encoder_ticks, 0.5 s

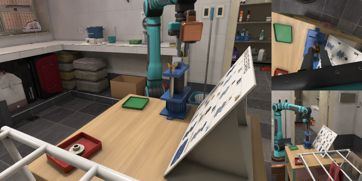R joints -17 -7 99 0 87 6, 567 155 1029, 0 0 -100, -19 98 0, 17. Camera 1333 107 1170, -91 -18 -36, -18 98 -5
1853,1972,3179,2044,3037,2116,17

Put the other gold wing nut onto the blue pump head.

1855,1972,3198,2047,3020,2128,0
